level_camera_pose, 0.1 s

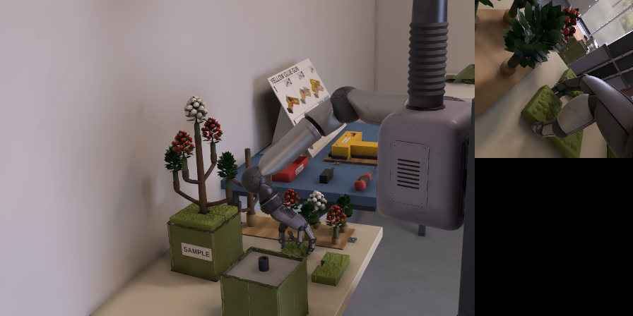R 108 683 1344, 0 100 0, 91 0 -41, 55, tips 13 7 104, 20 75 105, 5 74 105, -8 34 53. Base. Camera 705, -2 31 95, 100 6 0
R527671586500600500591500459055t500500500i500500500m500500500r500500500 B500500500

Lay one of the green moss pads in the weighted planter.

R527671586500600500591500459040t501515499i499492500m500491499r500500498
